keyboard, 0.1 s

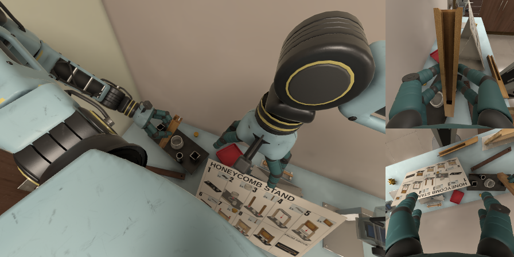R 118 308 131, 0 100 0, -76 0 65, 112, tips 19 -66 131, 19 66 131, -19 66 131, -19 -66 131. L -91 488 312, 80 55 -23, -29 4 -96, 21, tips 19 18 130, 19 -19 131, -19 -19 131, -19 18 131. Base. Camera 1603, 0 84 55, 100 0 0

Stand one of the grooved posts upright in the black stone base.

L> d13 r4 s2 k1 e3 l2 x15
